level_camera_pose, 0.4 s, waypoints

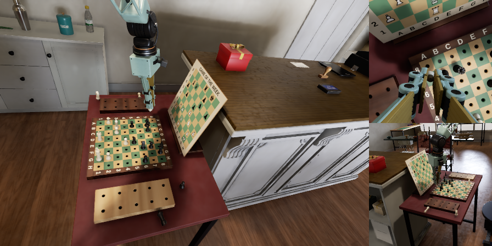R -63 527 715, 15 99 -1, -23 2 -97, 11. Base. Camera 662, 12 65 75, 98 -19 0
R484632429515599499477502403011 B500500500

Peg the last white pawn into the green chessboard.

R473632394514599497477500403008
